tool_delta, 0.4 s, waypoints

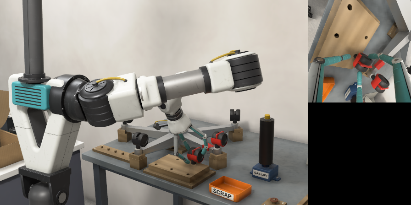R 121 650 1542, 32 87 36, 57 -49 66, 62, tips 0 -38 199, 32 18 199, -33 19 199. Base. Camera 727, -1 28 96, 100 4 0

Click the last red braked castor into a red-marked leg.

R500500514500500500500t500499500i501499500m499500500 B500500500
